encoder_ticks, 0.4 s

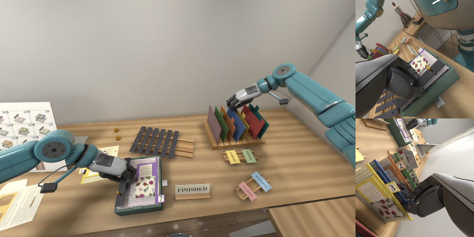R joints 76 49 -57 55 111 -77 -98, 609 -349 159, 34 8 -94, -1 100 8, 12, tips 15 33 124, 21 60 125, 5 61 125. L joints 65 62 -74 124 96 -56 -43, 352 158 92, 0 -4 -100, 8 100 -4, 20, tips 15 -29 124, 21 -65 125, 5 -64 125. Torso joints 291. Base. Head -7 44. Camera 156 -10 551, 72 -9 -69, -13 -99 0
2915,2600,1403,2678,3310,1172,934,12,15,33,124,21,60,125,5,61,125,2793,2755,1202,3454,3140,1410,1553,20,15,-29,124,21,-65,125,5,-64,125,291,0,0,2048,1966,2546

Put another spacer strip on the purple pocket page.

2916,2598,1402,2675,3309,1172,932,10,15,35,124,21,58,125,4,58,125,2802,2755,1176,3447,3138,1427,1546,6,16,-34,124,21,-63,125,5,-61,124,292,0,0,2048,1966,2546
